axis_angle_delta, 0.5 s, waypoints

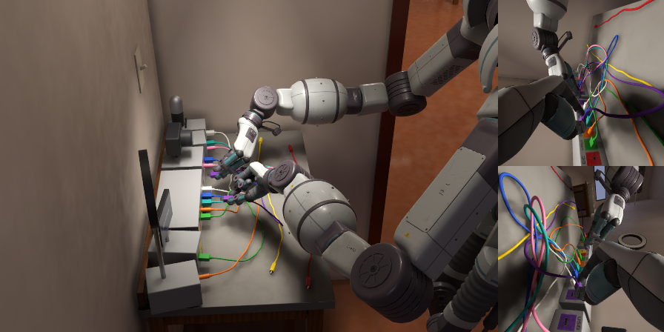R 745 -101 75, 69 31 -66, -29 95 14, 5, tips 19 39 154, 24 72 156, 9 56 79. L 671 25 87, 75 8 -66, -23 96 -15, 3, tips 17 -41 153, 24 -74 155, 9 -56 78. Base. Camera 327 1274 1084, 19 -80 -57, -98 -21 -4

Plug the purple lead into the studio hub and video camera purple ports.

right position: 0.1 0.0 -1.3; rotation: -0.70 0.54 -0.46 0.1; gripper: 0.0; thumb: 0.2 1.3 -0.3; index: 0.2 -1.2 -0.4; middle: 0.0 0.0 0.0
left position: 0.0 0.0 0.0; gripper: 0.0; thumb: 0.2 -0.6 -0.2; index: 0.1 0.6 -0.2; middle: 0.0 0.0 0.1
base: 0.0 0.0 0.0
